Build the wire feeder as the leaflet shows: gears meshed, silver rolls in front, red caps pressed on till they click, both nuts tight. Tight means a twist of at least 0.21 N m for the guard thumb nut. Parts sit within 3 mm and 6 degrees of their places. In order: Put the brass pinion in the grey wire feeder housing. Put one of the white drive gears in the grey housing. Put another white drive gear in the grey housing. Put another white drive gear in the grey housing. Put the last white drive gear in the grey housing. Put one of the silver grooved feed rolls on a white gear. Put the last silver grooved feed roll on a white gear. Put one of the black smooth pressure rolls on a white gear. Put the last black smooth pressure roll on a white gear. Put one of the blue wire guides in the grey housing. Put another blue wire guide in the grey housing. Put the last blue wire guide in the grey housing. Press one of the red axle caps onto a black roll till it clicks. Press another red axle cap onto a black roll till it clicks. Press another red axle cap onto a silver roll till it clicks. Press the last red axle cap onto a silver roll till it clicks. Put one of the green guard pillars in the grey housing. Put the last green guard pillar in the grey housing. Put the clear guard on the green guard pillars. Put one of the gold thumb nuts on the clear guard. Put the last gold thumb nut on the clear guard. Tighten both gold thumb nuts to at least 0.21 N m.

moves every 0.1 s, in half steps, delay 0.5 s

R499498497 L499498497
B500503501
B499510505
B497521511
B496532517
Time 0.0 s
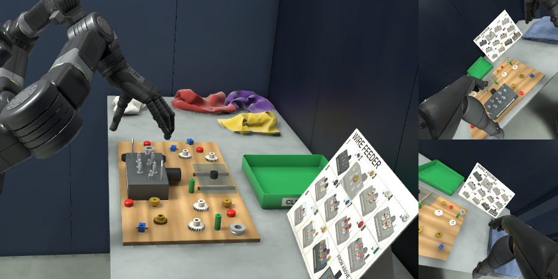C522 R470608535500600500600500494096t515488623i521606624m504606625r487607622l472604602e438577459 L436605607500600500400500506096t515512623i521394624m504394625r487393622l472396602e366596658

B495541521
B494549524
B493554527
B493558529
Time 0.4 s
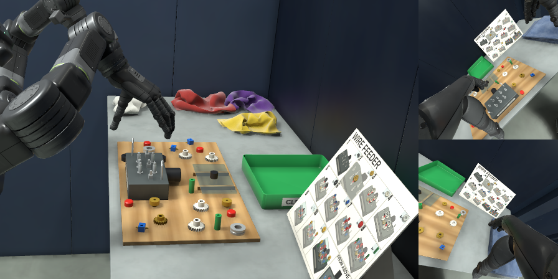C522 R470608539500600500600500496096t515488623i521606624m504606625r487607622l472604602e438577464 L435605610500600500400500505096t515512623i521394624m504394625r487393622l472396602e364596663

B492560531
B492560530
B492556528
B494551526
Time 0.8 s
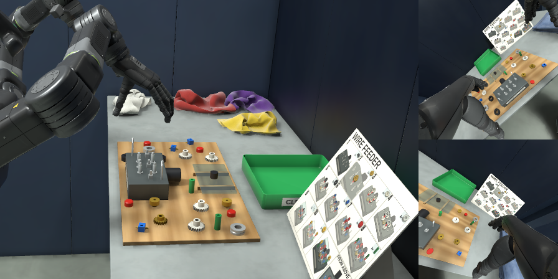C522 R467608567500600500600500502096t515488623i521606624m504606625r487607622l472604602e441577489 L428605636500600500400500498096t515512623i521394624m504394625r487393622l472396602e353596682

B494545523
B496537519
B497527513
B498516508
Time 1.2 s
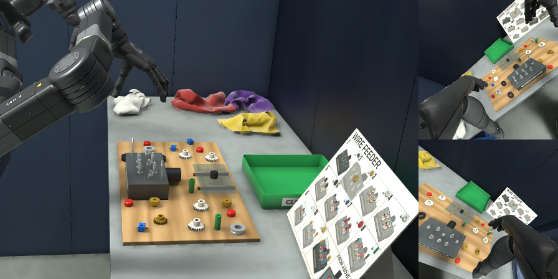C522 R461608601500600499599500511096t515488623i521606624m504606625r487607622l472604602e442577520 L416605667500600499401500489096t515512623i521394624m504394625r487393622l472396602e338596705

hold
hold
hold
hold
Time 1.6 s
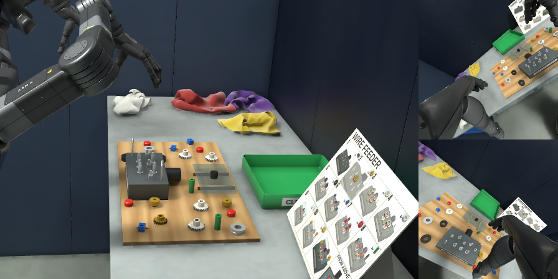C522 R455608623500600499599500517096t515488623i521606624m504606625r487607622l472604602e441578540 L407605685500600500401500484096t515512623i521394624m504394625r487393622l472396602e327595719

hold
hold
hold
hold
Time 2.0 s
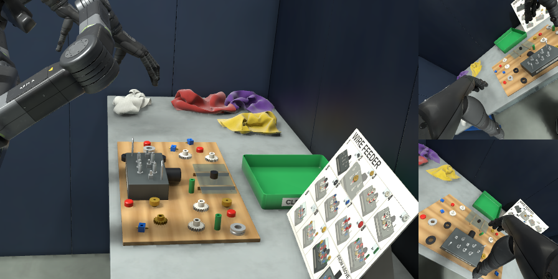C522 R455608623500600500599500517096t515488623i521606624m504606625r487607622l472604602e441578542 L406605686500600500401500483096t515512623i521394624m504394625r487393622l472396602e326595720

hold
hold
hold
E488501
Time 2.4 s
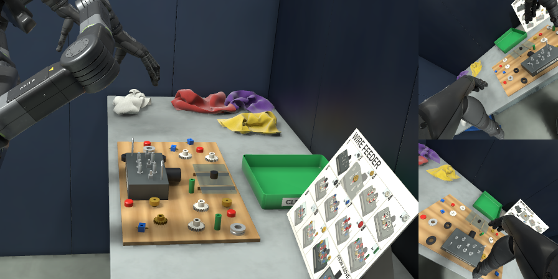C522 R455608624500600500599500517096t515488623i521606624m504606625r487607622l472604602e441577543 L406605687500600500401500483096t515512623i521394624m504394625r487393622l472396602e326596721

E462502
E432503
E411504
E412504
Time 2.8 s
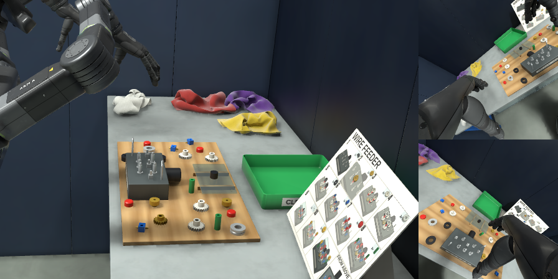C522 R455608624500600500599500517096t515488623i521606624m504606625r487607622l472604602e441577543 L406605686500600500401500483096t515512623i521394624m504394625r487393622l472396602e326596721

E434503
hold
hold
hold
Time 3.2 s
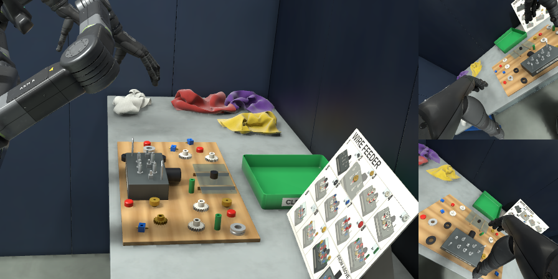C522 R455608624500600500599500517096t515488623i521606624m504606625r487607622l472604602e441577543 L406605686500600500401500483096t515512623i521394624m504394625r487393622l472396602e326596721

hold
hold
hold
hold
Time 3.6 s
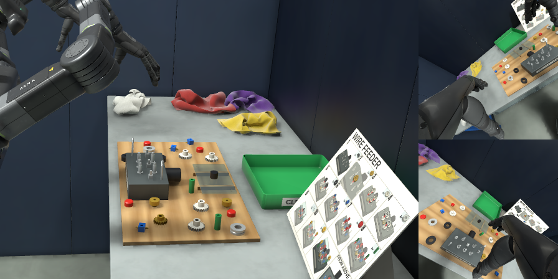C522 R455608624500600500599500517096t515488623i521606624m504606625r487607622l472604602e441577543 L406605687500600500401500483096t515512623i521394624m504394625r487393622l472396602e326596721

Rm500497500
Ri498500500m500480498r500487501l500497502
Ri496500500m500453483r500460494l502476507
Ri495500500m502444459r502439468l506444494
Rm503461454r503449451l507439465
Ri498500500m502485467r502476453l504462454
Rr501495474l501490464
Rl500500488
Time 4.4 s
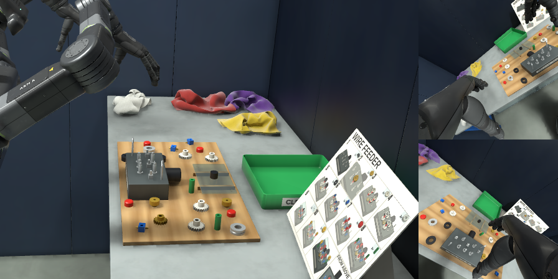C522 R455608624500600500599500517096t515488623i520606624m504593624r487599622l472602603e441577543 L406605687500600500401500483096t515512623i521394624m504394625r487393622l472396602e326596721

Rl501500498
Rl501500498
R496500499503500503500l500501497
R491504502507500508500
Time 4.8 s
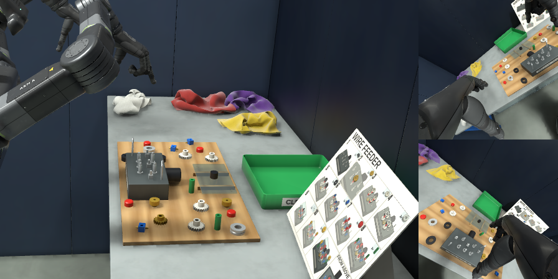C522 R455608624500600500599500517071t515488623i516604624m506544576r490540571l478537569e441577543 L406605687500600500401500483096t515512623i521394624m504394625r487393622l472396602e326596721

R487508505510500512500l500501499e501502494
R482510508513500517500e500500492
R477510511516500522500e501500488
R470512514520502529500e503504486
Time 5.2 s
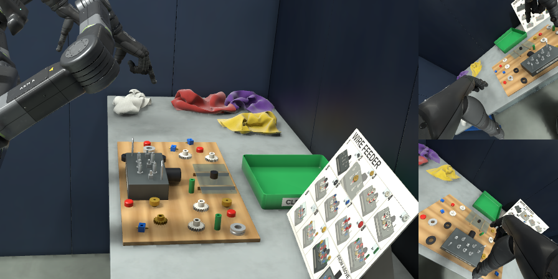C522 R455608624500600500599500517072t515488623i516605624m506544575r490540567l479538561e441578543 L406605687500600500401500483096t515512623i521394624m504394625r487393622l472396602e326596721

R464510517523502534500e504506482
R459508518526504540500e506510481
R453500521531508546500e505510477
R448494524534512552500e505512475
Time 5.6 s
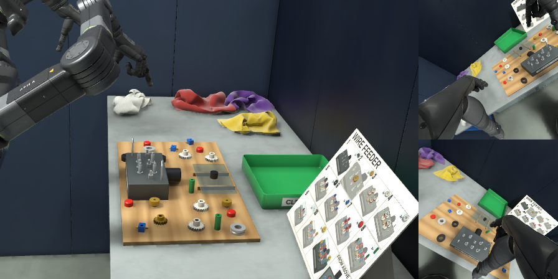C522 R451610627488599509598510517072t515488623i516605624m506544575r490540567l478539560e442578541 L406605687500600500401500483096t515512623i521394624m504394625r487393622l472396602e326596721

R444484523535514557500e505512475
R444470523536516563500e504512470
R448456522536520569500e505514468
R455442521539526578500e505518466
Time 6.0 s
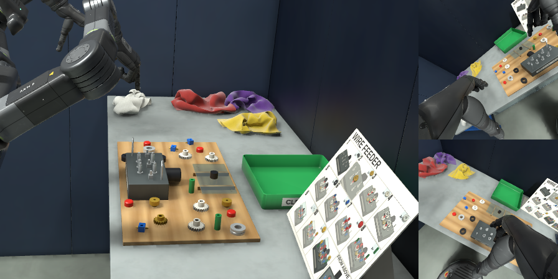C522 R441612631463589526592533518072t515488623i515606624m506544575r490540567l478539560e443580537 L406605687500600500401500483096t515512623i521394624m504394625r487393622l472396602e326596721

R465428519537530584500e504518462
R481416514536532590500e502516464
R498406510535536595500e502520462
R520400502534538601500e502524460
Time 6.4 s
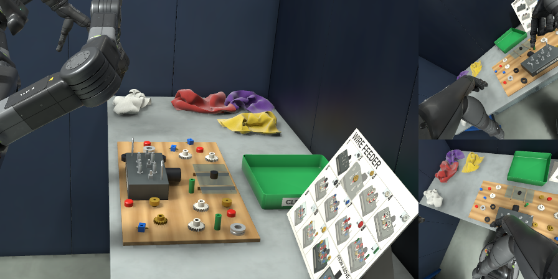C522 R429606637435557550573566520072t515488623i515606624m506544575r490540567l478539560e444582531 L406605687500600500401500483096t515512623i521394624m504394625r487393622l472396602e326596721

R540400494531538605500e502526460
R559406484528538610500e502530460
R573420475526536616500e503536458
R583438465523532622500e504542460
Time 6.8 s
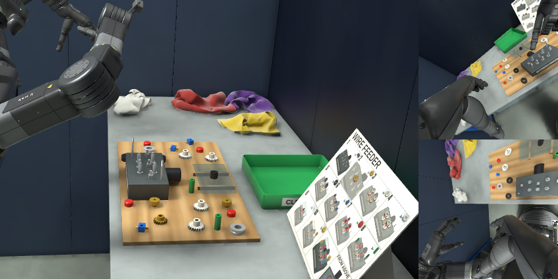C522 R424587642432498574528592528072t515488623i515606624m506544575r490540567l478539560e444585523 L406605686500600500401500483096t515512623i521394624m504394625r487393622l472396602e326596721

R591460456520528625500e504548460
R593488448518524627500e502556460
R595516447514524628500e501554459
R598542443511524629500
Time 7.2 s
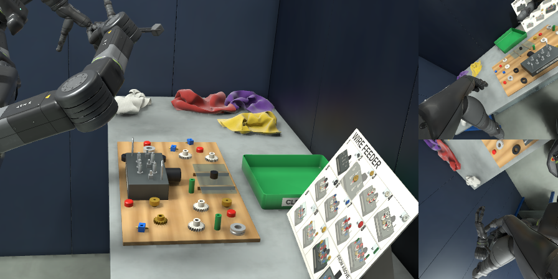C522 R436567641477446581467583545072t515488623i515606624m506544575r490540567l478539560e444591515 L406605686500600500401500483096t515512623i521394624m504394625r487393622l472396602e326596721

R601562440508528626500
R606580433505532620500e492550461
R606584426503538609500e494550470
R598590423500542598500e495544476
